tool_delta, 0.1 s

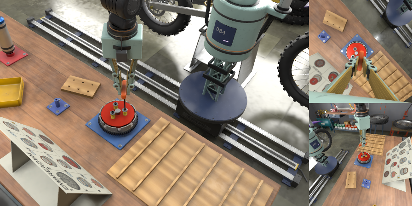R -64 745 727, 0 100 0, 100 0 1, 16. Base. Camera 960, 4 75 66, 100 -6 0

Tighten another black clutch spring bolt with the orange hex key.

R501500502500500542485 B500500500
